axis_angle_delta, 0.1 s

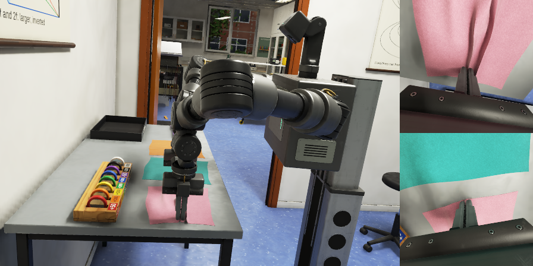R 457 84 13, 0 0 -100, -99 -11 0, 2. L 434 295 13, 0 0 -100, -99 -11 0, 2. Base. Camera 406 1113 464, -1 -97 -25, -100 -1 9

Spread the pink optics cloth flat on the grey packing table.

right position: 0.1 0.1 -0.4; rotation: -0.50 0.84 -0.19 0.2; gripper: 0.0
left position: 0.1 0.1 -0.3; rotation: -0.29 0.95 0.11 0.2; gripper: 0.1
